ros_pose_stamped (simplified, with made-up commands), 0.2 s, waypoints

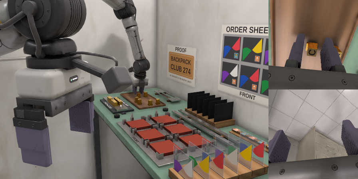R 410 -485 1170, 0 0 -100, 0 -100 0, 94. L 116 655 925, -23 25 -94, 74 67 0, 32. Base. Camera 626 -766 1326, -34 91 -25, 94 35 -2
right_pose: {position: {x: 0.4097, y: -0.4853, z: 1.1695}, orientation: {x: 1.000, y: 0.000, z: 0.000, w: 0.000}}
right_gripper: {position: 0.0940}
left_pose: {position: {x: 0.1160, y: 0.6549, z: 0.9246}, orientation: {x: -0.399, y: -0.900, z: -0.071, w: 0.160}}
left_gripper: {position: 0.0320}
base: {forward: 0.0000, left: 0.0000, turn_left: 0.000}

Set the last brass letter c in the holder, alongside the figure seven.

left_pose: {position: {x: 0.1158, y: 0.6554, z: 0.9239}, orientation: {x: -0.399, y: -0.900, z: -0.071, w: 0.159}}
left_gripper: {position: 0.0000}
